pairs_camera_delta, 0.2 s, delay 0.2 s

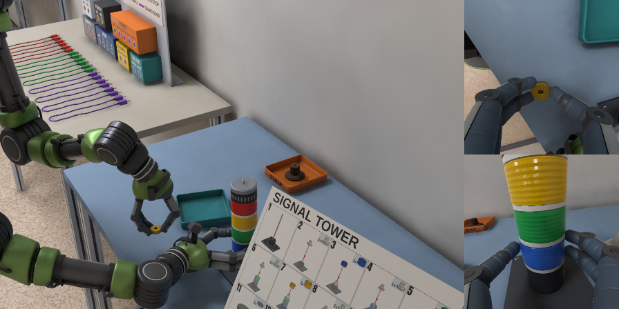R 22 198 1369, 93 -14 34, 37 45 -82, 58, tips 0 -38 145, 12 37 146, -12 37 146. L -177 168 1432, 1 87 50, 100 -1 1, 17, tips 0 18 145, 12 -15 147, -12 -16 146. Base. Camera 923, -3 -86 -50

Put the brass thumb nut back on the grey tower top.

R: position x=-29 y=+6 z=-10 grip=+27 thumb thumb_x=+0 thumb_y=-14 thumb_z=+0 index index_x=+0 index_y=+13 index_z=+0 middle middle_x=+0 middle_y=+14 middle_z=+1 | L: position x=+44 y=-77 z=-64 rotation rx=+0.1 ry=+3.1 rz=+1.8 grip=-15 thumb thumb_x=+0 thumb_y=-10 thumb_z=-4 index index_x=+0 index_y=+8 index_z=-3 middle middle_x=+0 middle_y=+8 middle_z=-3 | base forward=+0 left=+0 turn_left=+0.0
